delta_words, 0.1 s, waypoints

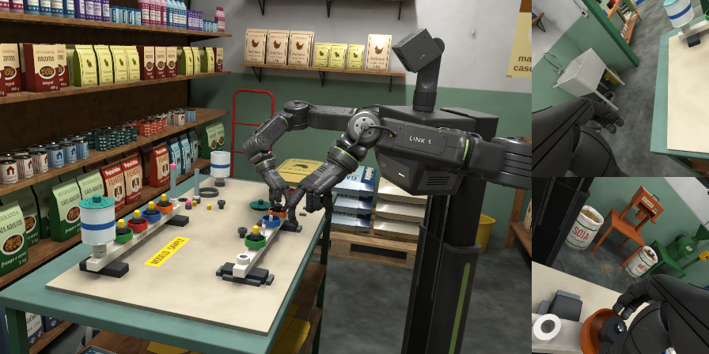R 66 494 1396, 1 100 0, 74 -1 -68, 35, tips 13 16 104, 20 63 105, 5 64 105, -8 34 56, -18 32 50. L 109 333 882, 0 100 0, 91 0 42, 69, tips 13 2 105, 20 -80 105, 5 -80 105, -8 -33 55, -18 -33 50. Base. Camera 598, 1 28 96, 100 -5 0

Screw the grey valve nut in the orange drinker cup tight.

R tipaway 0 close 9t500505500i500495500m500496500r500500499l500500499 L left 1 close 1t500499500i500500500m500500500r500499499l500500500 B500501500
